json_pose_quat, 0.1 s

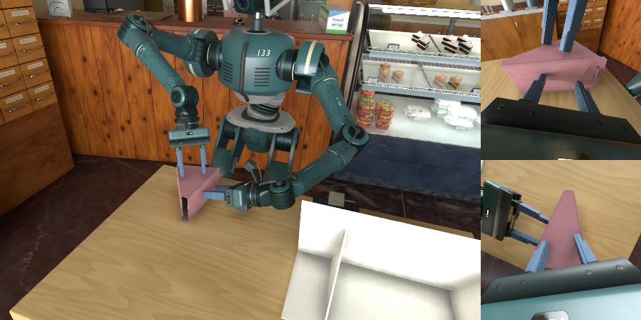R 525 5 97, 33 27 -90, 59 -81 -3, 51. L 525 68 42, -4 -96 -28, -94 13 -31, 56. Base. Camera 1206 406 602, -80 -31 -51, -38 93 4
{"right": {"position": [0.525, 0.005, 0.097], "rotation": [0.080, -0.928, -0.302, -0.206], "gripper": 0.051}, "left": {"position": [0.525, 0.068, 0.042], "rotation": [0.360, 0.453, -0.658, 0.482], "gripper": 0.056}, "base": [0.000, 0.000, 0.000]}

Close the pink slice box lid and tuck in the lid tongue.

{"right": {"position": [0.525, 0.006, 0.093], "rotation": [0.085, -0.928, -0.302, -0.202], "gripper": 0.050}, "left": {"position": [0.524, 0.086, 0.048], "rotation": [0.335, 0.474, -0.670, 0.463]}}
